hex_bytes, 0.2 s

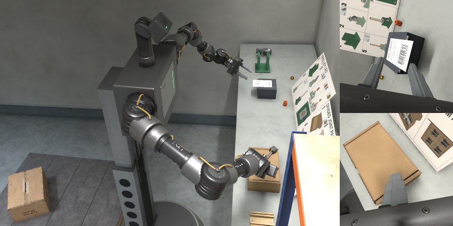R 346 1251 1143, 36 77 53, 82 0 -57, 0. L 394 1266 1962, 80 46 -39, -46 88 8, 46. Base. Camera 1394, -5 62 79, 100 7 0

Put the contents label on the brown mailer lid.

800800800800800800FF57F886191A8047EE7F394B800800800
